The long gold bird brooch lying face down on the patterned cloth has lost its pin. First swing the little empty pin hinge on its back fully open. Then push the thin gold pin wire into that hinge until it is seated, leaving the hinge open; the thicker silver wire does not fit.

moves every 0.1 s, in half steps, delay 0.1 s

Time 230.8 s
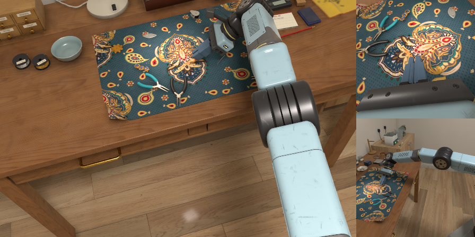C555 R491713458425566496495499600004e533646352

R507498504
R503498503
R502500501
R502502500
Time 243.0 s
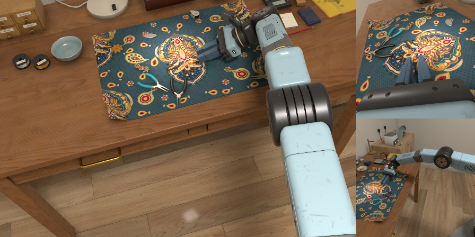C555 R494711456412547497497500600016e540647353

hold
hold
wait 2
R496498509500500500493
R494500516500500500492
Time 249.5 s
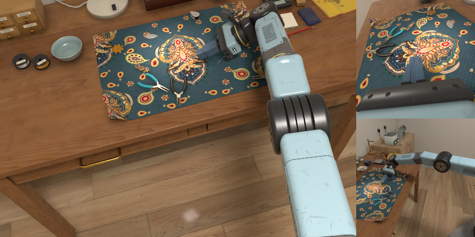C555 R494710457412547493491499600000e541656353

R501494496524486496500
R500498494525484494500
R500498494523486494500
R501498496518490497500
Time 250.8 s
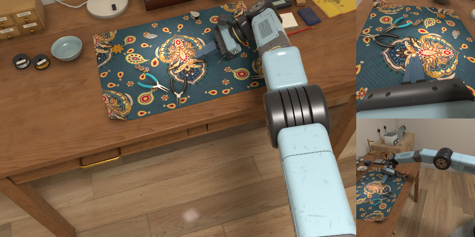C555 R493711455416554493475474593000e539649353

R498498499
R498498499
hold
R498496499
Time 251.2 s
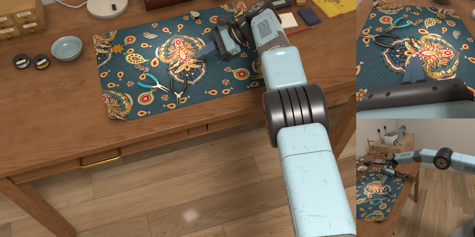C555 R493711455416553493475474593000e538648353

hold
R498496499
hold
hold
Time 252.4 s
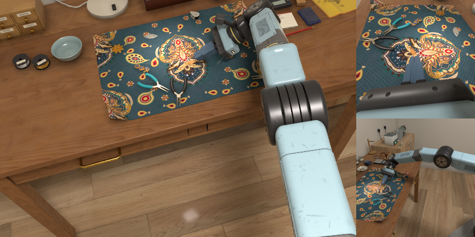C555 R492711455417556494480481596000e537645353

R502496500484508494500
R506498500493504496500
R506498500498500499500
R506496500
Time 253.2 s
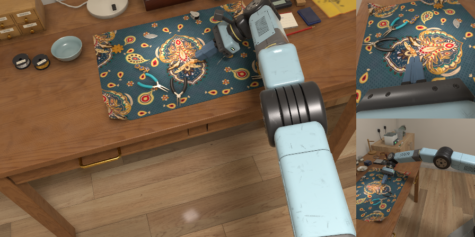C555 R493711455419558492484491598000e537646353

R500492500501498496500
R502490501500494494500
R507496502500494494500
R507498502501496496500
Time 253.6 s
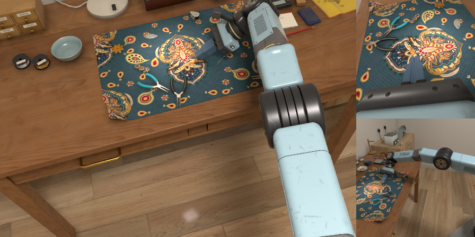C555 R493710455421561490481491598000e537648353

R504500501501496498500
R502504500500498500500
R500502500
hold
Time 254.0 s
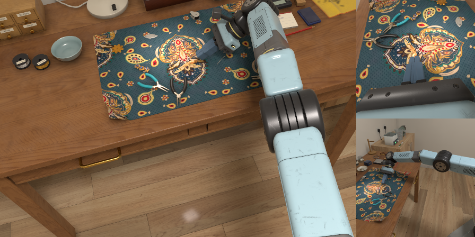C555 R494711455422562489479491597000e538653353

R500500498
hold
hold
hold
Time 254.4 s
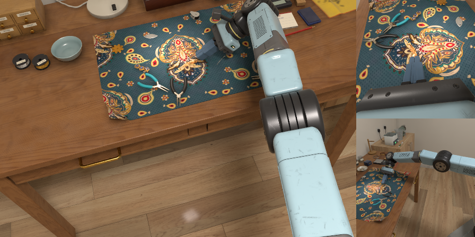C555 R494711455422562489479491597000e538653353

R500496500
R500494500
R500496498
R498496499
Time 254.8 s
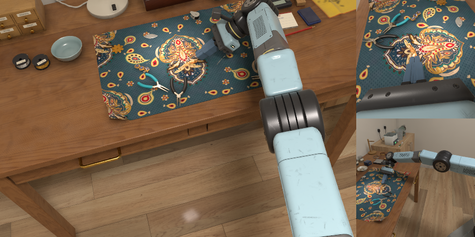C555 R494711455422562489479491597000e538653353

hold
R498496499
hold
R498496499
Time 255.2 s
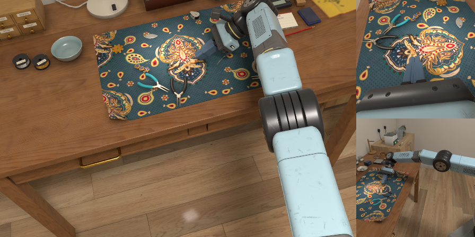C555 R493711455422562489479491597000e537652353

hold
hold
hold
R502494500501500498500
R502492500502500493500
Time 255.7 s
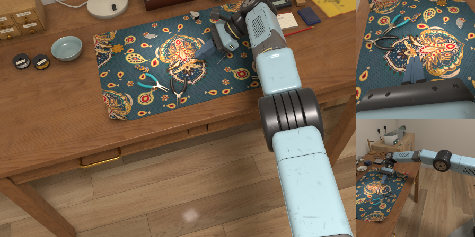C555 R493711455422562489479491597000e537652353

R504492501502498491500
R507496502500498492500
R509500502501498496500
R506502500
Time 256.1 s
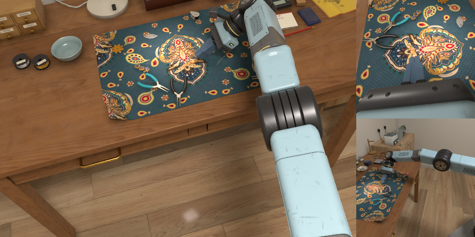C555 R494710456426566489478492597000e536651353

hold
R500500500
R498498499
hold
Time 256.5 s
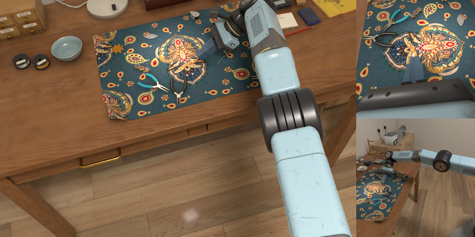C555 R494711456426567489477491597000e536652353

R498496499
hold
hold
hold
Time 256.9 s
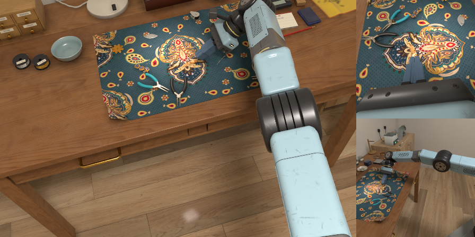C555 R494711455426567489477491597000e536652353

hold
R500498498
R498498499
R498496499
hold
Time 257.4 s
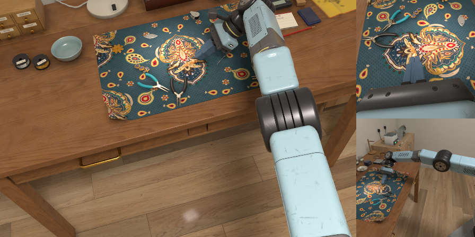C555 R493711455426567489477491597000e536651353

hold
R500498500
hold
hold
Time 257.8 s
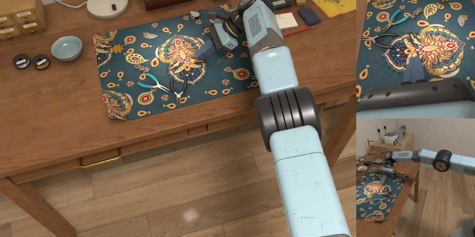C555 R493711455426567489477491597000e536651353

hold
hold
R500496498499500502500
hold
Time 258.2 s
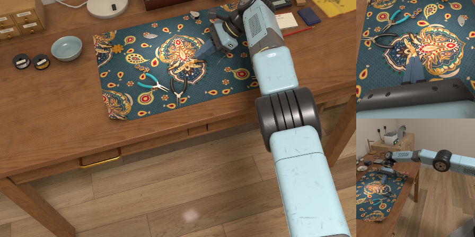C555 R493711455426566489477491597000e536651353

hold
R500496500500500502500
R500498500
hold
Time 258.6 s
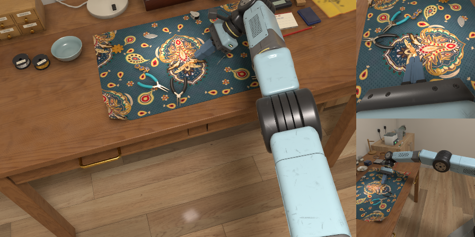C555 R493711455425565488477491597000e536652353

hold
R500498498
hold
R498496499
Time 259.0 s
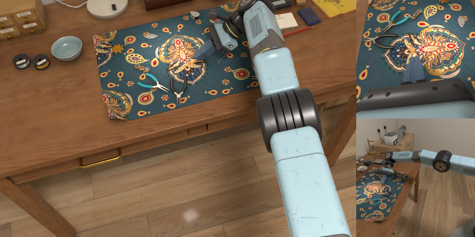C555 R493711455425565488477491597000e536652353

hold
hold
hold
R500496500500500494500
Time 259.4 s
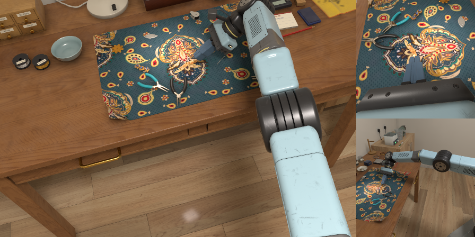C555 R492711455425565488477491597000e536652353

R500494500503500487500
R498490499505500480500
R497488497506500474500
R495488497507500469500
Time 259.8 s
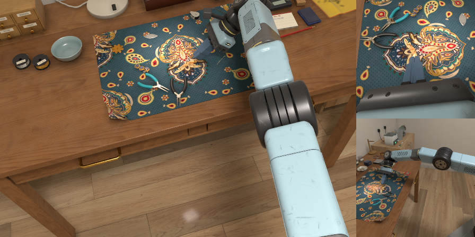C555 R492710455432573490477492597000e532646352

R496488499509500469500
R496488499509500469500
R496490499507500469500e445466485
R495490497507500469500e445474485
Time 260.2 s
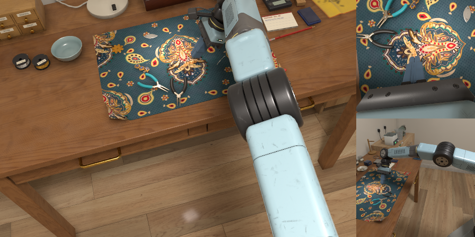C555 R491708455451587495475492596000e522634350

R493490498507500471500e446476483
R493488498507500471500
R493492498507500469500
R493492498507500469500
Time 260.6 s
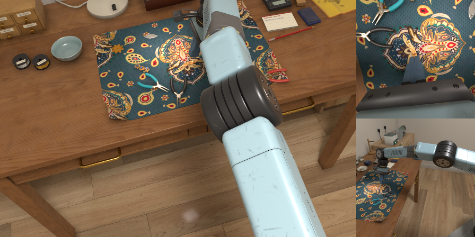C555 R490707454470596499473493596000e511629347

R493492498507500469500
R493492498507500469500
R493492498507500471500
R493492498507500471500
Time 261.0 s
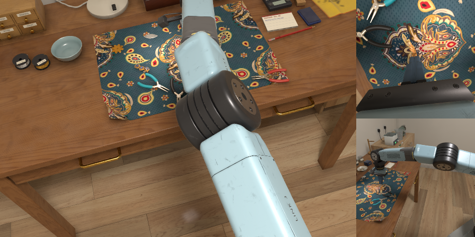C555 R488706454492600504471494596000e500627343

R493492498509500469500
R491494496509500469500
R491496496507500469500
R491496498507500471500
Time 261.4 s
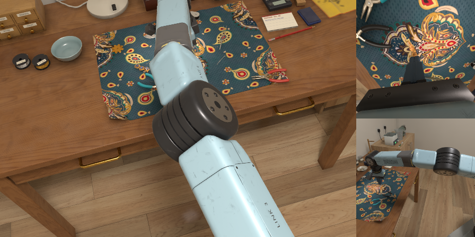C555 R486705454514599510470495595000e490628339

R491496498507500471500
R491494496507500469500
R491498496507500469500
R491496496507500471500
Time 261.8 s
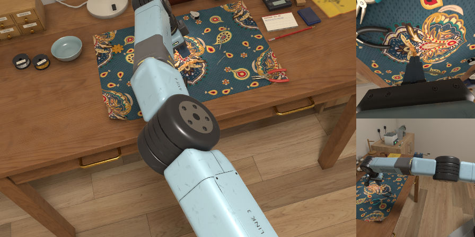C555 R484705453535592514469497595000e482634337

R493500498507500471500
R491498498507500469500
R493500498507500469500
R493498498506500476500
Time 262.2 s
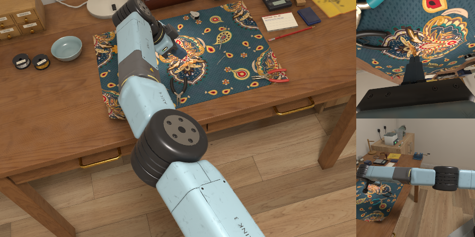C555 R482705453555582519469499595000e477642335

R495498497506500482500
R500498498503500489500
hold
hold
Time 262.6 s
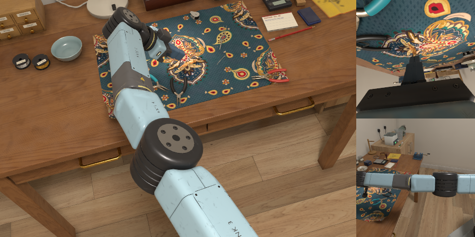C555 R481705452564574521469500595000e475649334

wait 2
R502500500
R502502500
R504506499
R504510499
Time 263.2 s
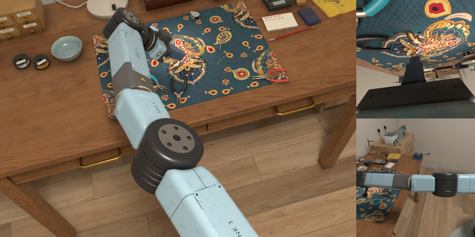C555 R481706453564574521469500595000e475649334

R504512501
R504518501
R504522499
R504522499
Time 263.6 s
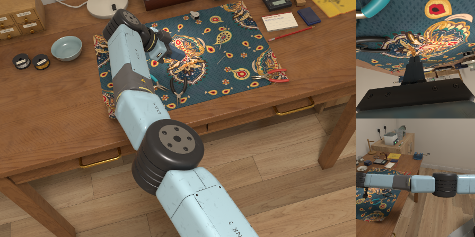C555 R481707453564573522469499595000e475650334

hold
hold
hold
R504508499
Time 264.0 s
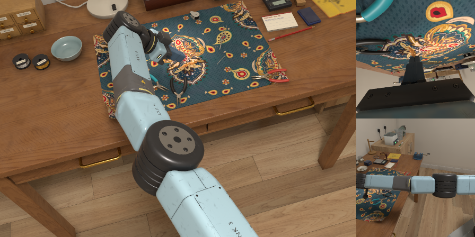C555 R481708453564573522469499595000e476651334

R502504500
R502500500
R500496500
R500492500
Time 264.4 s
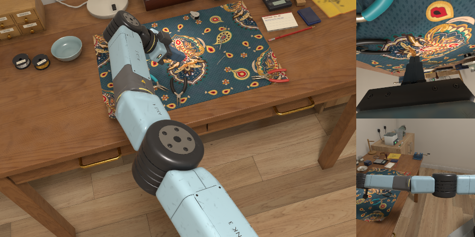C555 R481708452564574521469500595000e476651334

R502490500
hold
hold
hold
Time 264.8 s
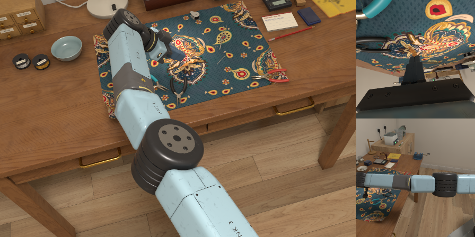C555 R481707452564574521469500595000e475650334

R500498500
R500500500
hold
R502500500500500500526
hold
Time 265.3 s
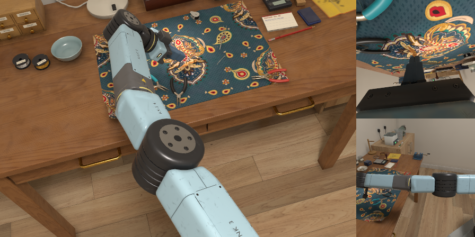C555 R481707453564574521469500595000e476650335

hold
hold
hold
hold
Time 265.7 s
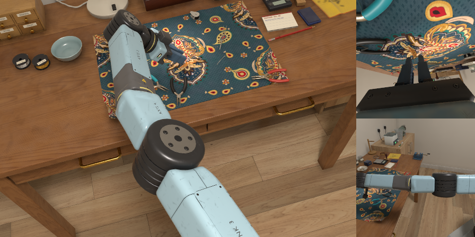C555 R481708453564574521469500595020e476650335

R500494498
R497490497
R493482496
R488472495
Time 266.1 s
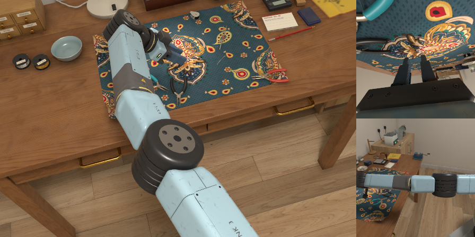C555 R481707452564574521469500595026e475650334

R484462494500500500504
R480450493
R475436492500500500508
R473422490
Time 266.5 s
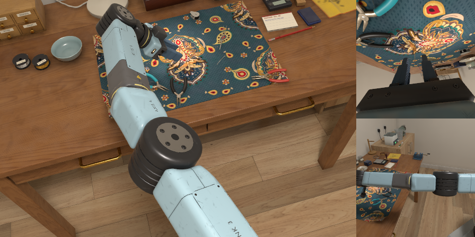C555 R477700451564574521469500595030e475646334

R475418490500500500508
R480430493
R486452493
R495476497
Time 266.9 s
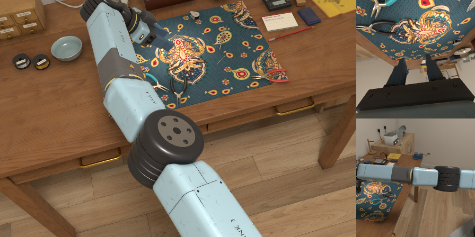C555 R472684449564574521469500595045e476641334

hold
hold
hold
hold
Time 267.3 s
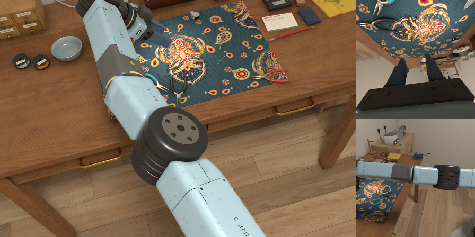C555 R471682449564574521469500595045e477640335

hold
hold
hold
hold
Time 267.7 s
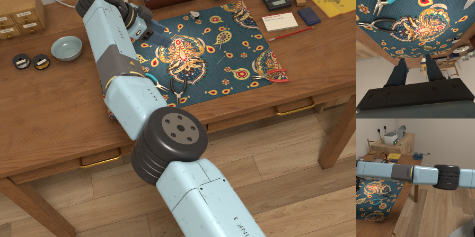C555 R471682449564574521469500595045e477640335

hold
hold
hold
hold
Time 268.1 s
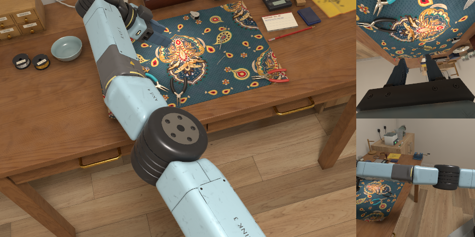C555 R471682449564574521469500595045e477640335

done
